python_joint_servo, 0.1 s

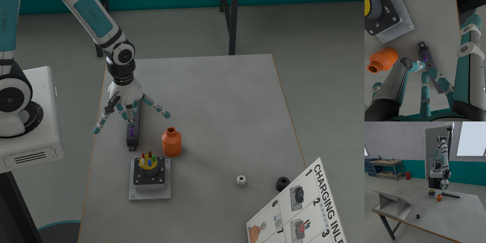R joints -16 11 144 0 24 -73, 361 88 106, 1 0 -100, 2 100 0, 14, tips 0 -15 145, 106 -34 135, 9 12 145, -9 12 145, -111 -36 131. Torso joints 705. Base. Camera 262 -932 1035, 18 70 -69, 96 -28 -3
arm.servo_j([-0.284, 0.201, 2.516, -0.002, 0.418, -1.268])
arm.gripper.move(0.014)
arm.move_thumb(0.000, -0.015, 0.145)
arm.move_index(0.106, -0.034, 0.135)
arm.move_middle(0.009, 0.012, 0.145)
arm.move_ring(-0.009, 0.012, 0.145)
arm.move_little(-0.111, -0.036, 0.131)
torso.move(0.705)
base.move(0.000, 0.000, 0.000)

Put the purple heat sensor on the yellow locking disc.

arm.servo_j([-0.286, 0.201, 2.517, -0.007, 0.418, -1.261])
arm.gripper.move(0.018)
arm.move_thumb(0.000, -0.017, 0.146)
arm.move_index(0.111, -0.036, 0.131)
arm.move_middle(0.010, 0.014, 0.146)
arm.move_ring(-0.010, 0.014, 0.146)
arm.move_little(-0.113, -0.037, 0.129)
